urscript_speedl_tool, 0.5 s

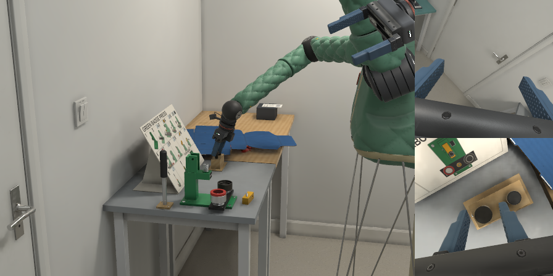R 35 763 2407, -31 93 17, 48 0 88, 44. L 274 137 1145, -91 40 -5, -22 -40 89, 110. Base. Camera 842, 0 28 96, 100 1 0

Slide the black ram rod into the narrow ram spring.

speedl(in_tool([0.000, -0.001, 0.001, 0.00, 0.00, 0.00]), a=5) # right
rq_move(254) # right
speedl(in_tool([0.000, 0.000, -0.001, 0.00, 0.00, 0.00]), a=5) # left
rq_move(0) # left
set_base([0.000, 0.000, 0.000])
